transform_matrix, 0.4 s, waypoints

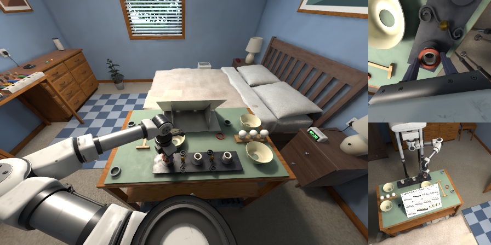R 570 83 104, 0 0 -100, -76 -64 0, 53. Base. Head 0 45. Camera 251 0 658, 71 0 -71, 0 -100 0
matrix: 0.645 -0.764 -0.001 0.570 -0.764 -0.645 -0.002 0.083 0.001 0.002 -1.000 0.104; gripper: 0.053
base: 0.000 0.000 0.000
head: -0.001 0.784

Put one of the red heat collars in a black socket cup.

matrix: 0.644 -0.765 0.000 0.570 -0.765 -0.644 -0.004 0.083 0.003 0.002 -1.000 0.093; gripper: 0.043
